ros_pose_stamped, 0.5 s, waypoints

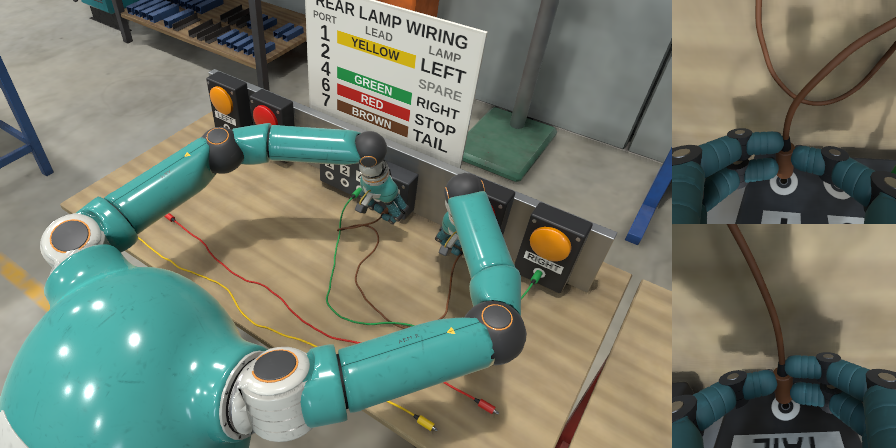R 654 -269 44, 30 0 -95, 0 100 0, 7, tips 0 -14 129, 12 9 130, -12 12 131. L 654 -66 46, 28 -5 -96, 4 100 -5, 7, tips 0 14 130, 12 -8 130, -12 -11 132. Base. Camera -180 -530 930, 58 42 -69, 59 -81 0
right_pose: {position: {x: 0.6542, y: -0.2691, z: 0.0440}, orientation: {x: 0.001, y: 0.988, z: 0.000, w: 0.153}}
right_gripper: {position: 0.0067}
right_thumb: {thumb_x: 0.0000, thumb_y: -0.0136, thumb_z: 0.1294}
right_index: {index_x: 0.0115, index_y: 0.0086, index_z: 0.1299}
right_middle: {middle_x: -0.0115, middle_y: 0.0118, middle_z: 0.1310}
left_pose: {position: {x: 0.6542, y: -0.0658, z: 0.0463}, orientation: {x: 0.016, y: 0.989, z: -0.025, w: 0.143}}
left_gripper: {position: 0.0066}
left_thumb: {thumb_x: 0.0000, thumb_y: 0.0138, thumb_z: 0.1299}
left_index: {index_x: 0.0115, index_y: -0.0085, index_z: 0.1297}
left_middle: {middle_x: -0.0115, middle_y: -0.0114, middle_z: 0.1316}
base: {forward: 0.0000, left: 0.0000, turn_left: 0.000}

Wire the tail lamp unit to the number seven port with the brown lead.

right_pose: {position: {x: 0.6679, y: -0.2691, z: 0.0442}, orientation: {x: -0.002, y: 0.988, z: 0.004, w: 0.152}}
right_gripper: {position: 0.0000}
right_thumb: {thumb_x: 0.0000, thumb_y: 0.0014, thumb_z: 0.1203}
right_index: {index_x: 0.0115, index_y: -0.0025, index_z: 0.1239}
right_middle: {middle_x: -0.0115, middle_y: -0.0021, middle_z: 0.1241}
left_pose: {position: {x: 0.6690, y: -0.0666, z: 0.0460}, orientation: {x: 0.016, y: 0.989, z: -0.025, w: 0.145}}
left_gripper: {position: 0.0000}
left_thumb: {thumb_x: 0.0000, thumb_y: -0.0012, thumb_z: 0.1199}
left_index: {index_x: 0.0115, index_y: 0.0016, index_z: 0.1237}
left_middle: {middle_x: -0.0115, middle_y: 0.0026, middle_z: 0.1236}
base: {forward: 0.0004, left: -0.0004, turn_left: 0.000}
